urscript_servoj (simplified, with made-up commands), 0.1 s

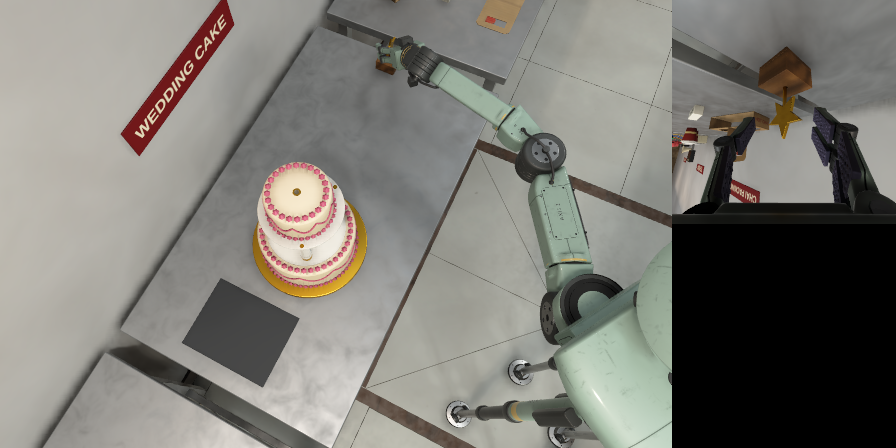R joints 32 94 -94 49 -116 47 -138, 1092 -132 905, 77 -17 -62, 22 98 0, 72. Torso joints 608. Base. Camera 286 488 2097, 33 -15 -93, -51 -86 -4
servoj([0.5601, 1.6475, -1.6324, 0.8572, -2.0320, 0.8201, -2.4032])
rq_move(102)
set_torso([0.608])
set_base([0.000, 0.000, 0.0000])

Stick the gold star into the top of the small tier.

servoj([0.4611, 1.6106, -1.6237, 0.6605, -1.9936, 0.7729, -2.5010])
rq_move(187)
set_base([0.000, 0.000, -0.0001])
